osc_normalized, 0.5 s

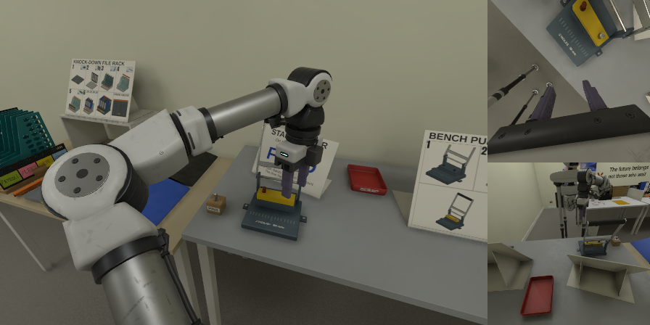R 666 119 208, -1 -1 -100, 95 -31 0, 52. Camera 250 41 514, 77 39 -51, 45 -89 0

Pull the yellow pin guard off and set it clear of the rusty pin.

[0.397, 0.274, -0.143, 0.011, -0.005, 0.538, 0.12]
